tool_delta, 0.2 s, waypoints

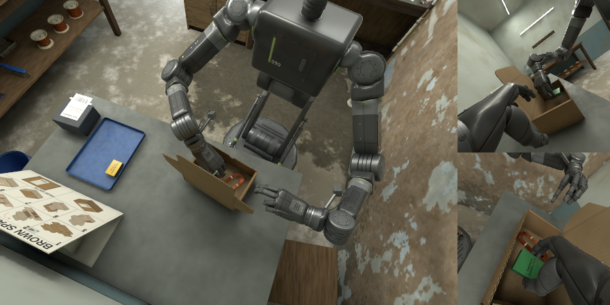R -22 844 319, 0 100 1, 75 0 -67, 45, tips 15 16 124, 24 76 126, 6 76 125, -10 42 56, -22 41 51. L 158 757 185, -49 82 29, 74 56 -36, 80, tips 15 1 124, 24 -94 125, 6 -94 125, -10 -40 66, -21 -39 59. Base. Camera 900, 4 91 41, 100 -4 0

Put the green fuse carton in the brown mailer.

R500500530500500500485t501515497i499492498m500492498r500500500l501499501 L500500500500500500499t500500500i500500500m500500500r500500499l500500500 B500500500
